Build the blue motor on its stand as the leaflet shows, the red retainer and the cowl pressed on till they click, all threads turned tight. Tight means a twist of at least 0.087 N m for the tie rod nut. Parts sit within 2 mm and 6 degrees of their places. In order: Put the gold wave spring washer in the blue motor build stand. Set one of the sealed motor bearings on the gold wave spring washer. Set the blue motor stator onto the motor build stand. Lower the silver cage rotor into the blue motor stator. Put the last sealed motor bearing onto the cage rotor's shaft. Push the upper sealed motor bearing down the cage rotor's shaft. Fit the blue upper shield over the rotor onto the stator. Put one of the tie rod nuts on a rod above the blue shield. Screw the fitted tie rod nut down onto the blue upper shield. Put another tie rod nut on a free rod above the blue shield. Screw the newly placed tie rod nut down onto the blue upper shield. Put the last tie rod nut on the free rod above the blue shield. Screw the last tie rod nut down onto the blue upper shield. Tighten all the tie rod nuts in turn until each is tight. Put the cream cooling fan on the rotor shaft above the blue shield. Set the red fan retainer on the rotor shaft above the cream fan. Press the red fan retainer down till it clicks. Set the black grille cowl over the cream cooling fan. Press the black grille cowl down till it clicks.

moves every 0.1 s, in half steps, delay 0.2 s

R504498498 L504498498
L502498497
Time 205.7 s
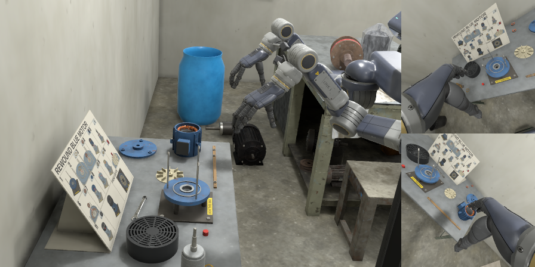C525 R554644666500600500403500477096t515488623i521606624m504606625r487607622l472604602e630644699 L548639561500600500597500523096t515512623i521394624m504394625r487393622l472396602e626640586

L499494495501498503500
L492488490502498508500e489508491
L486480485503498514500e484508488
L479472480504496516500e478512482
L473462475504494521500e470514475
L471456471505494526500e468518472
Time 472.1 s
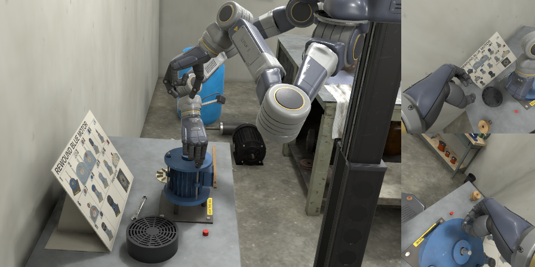C525 R509673565500600500524500403001t517535625i516559625m506544574r490541566l478540559e530603658 L496607537498600499598502481026t515473624i524433625m507433625r490460566l479461559e548588464

Rt488503500i511497500
Rt488506500i510495500
Rt495507499i505494499
Rt502509499i498492498
Rt508510499i495490498
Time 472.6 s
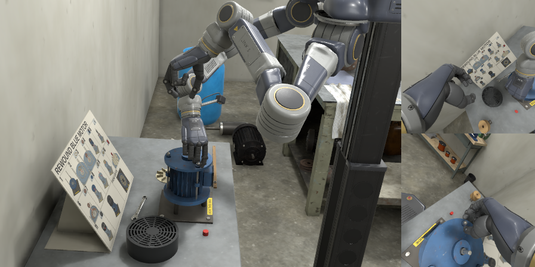C525 R509673565500600500524500403004t509533625i524560625m506544574r490541566l478540559e530603658 L496607537498600499598502481026t515473624i524433625m507433625r490460566l479461559e548588464

Rt509506499
Ri497495499
Rt508505499i497495498
Ri497495497
Rt508506498i496494497
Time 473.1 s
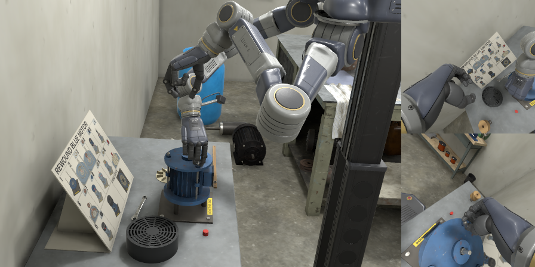C525 R509673565500600500524500403000t508540624i524553625m506544574r490541566l478540559e530603658 L496607537498600499598502481026t515473624i524433625m507433625r490460566l479461559e548588464

Rt509507497
Rt509508497i497493497
Rt508509497i497492497
Rt507510497
Rt504500500i498501500
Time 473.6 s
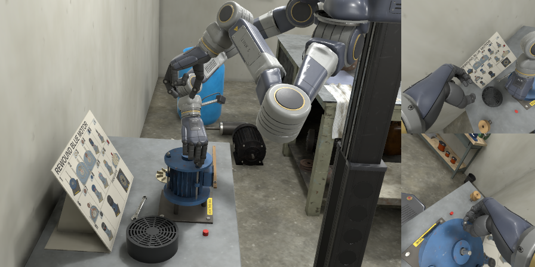C525 R509673565500600500524500403000t513537625i519556625m506544574r490541566l478540559e530603658 L496607537498600499598502481026t515473624i524433625m507433625r490460566l479461559e548588464

Rt503497500i500503500
Rt501495500i499505500
Rt499496500i500504500
Rt494498500i504503500
Rt489502500i509499500
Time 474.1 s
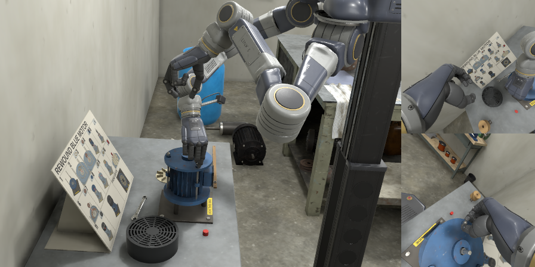C525 R509673565500600500524500403003t518534625i516559625m506544574r490541566l478540559e530603658 L496607537498600499598502481026t515473624i524433625m507433625r490460566l479461559e548588464

Rt488505500i511496500
Rt492506499i508494499
Rt500508499i502493499
Rt506509499i496491498
Rt508510499i494490498
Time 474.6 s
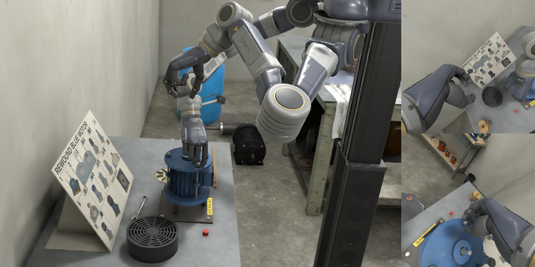C525 R509673565500600500524500403001t505536625i527558625m506544574r490541566l478540559e530603658 L496607537498600499598502481026t515473624i524433625m507433625r490460566l479461559e548588464

Rt508505499i496494498
hold
Rt509505498i498495497
Ri497495497
Rt508507497i496494497
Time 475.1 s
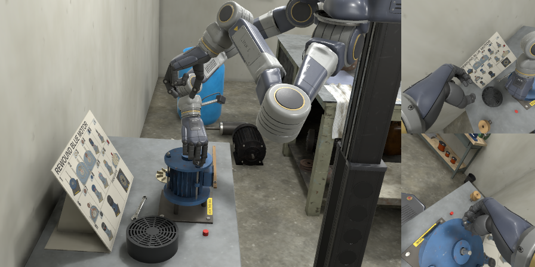C525 R509673565500600500524500403000t508540625i523553625m506544574r490541566l478540559e530603658 L497607537498600499598502481026t515473624i524433625m507433625r490460566l479461559e548588464

Rt508507497i496493497
Rt509508497i497492497
Rt508509497
hold
Rt503499500i499502500
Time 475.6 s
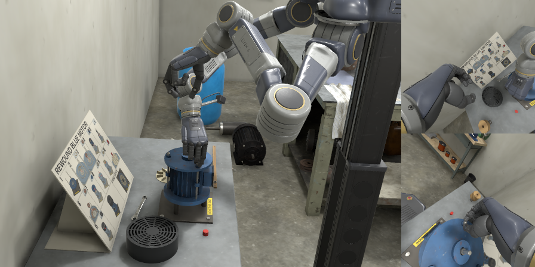C525 R509673565500600500524500403000t512537624i518556625m506544574r490541566l478540559e530603658 L496607537498600499598502481026t515473624i524433625m507433625r490460566l479461559e548588464

Rt502495500i499505500
Rt501495500i499506500
Rt496496500i502504500
Rt490500500i507500500
Rt488504500i511496500
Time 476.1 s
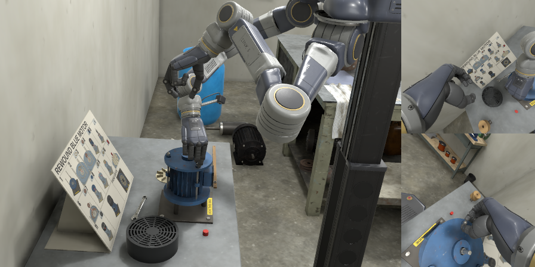C525 R509673565500600500524500403003t518534624i516559625m506544574r490541566l478540559e530603658 L496607537498600499598502481026t515473624i524433625m507433625r490460566l479461559e548588464

Rt490506500i510495500
Rt497507500i504494500
Rt504509499i498492498
Rt508510498i495489497
Rt508506499i495493498
